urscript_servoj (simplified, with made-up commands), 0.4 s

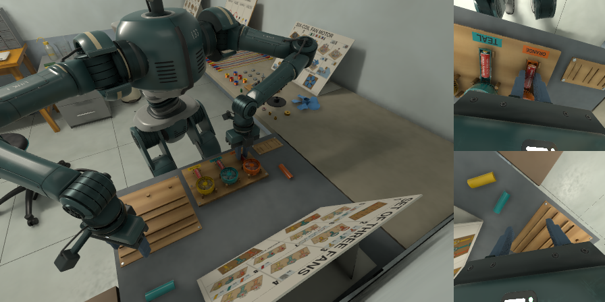R joints 100 72 -111 103 -90 78 -93, 425 -388 92, 0 0 -100, -83 -55 0, 67. L joints 86 27 -108 117 -103 73 -102, 340 63 24, 0 -1 -100, 25 97 -1, 18. Torso joints 385. Base. Camera 730 -356 592, -54 48 -69, 67 74 -2
right: servoj([1.7518, 1.2642, -1.9388, 1.8032, -1.5639, 1.3657, -1.6299])
right: rq_move(100)
left: servoj([1.4952, 0.4679, -1.8916, 2.0378, -1.7933, 1.2794, -1.7808])
left: rq_move(212)
set_torso([0.385])
set_base([0.000, 0.000, 0.0000])

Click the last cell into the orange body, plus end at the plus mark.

left: servoj([1.5099, 0.4720, -1.8793, 2.0483, -1.7745, 1.2911, -1.7812])
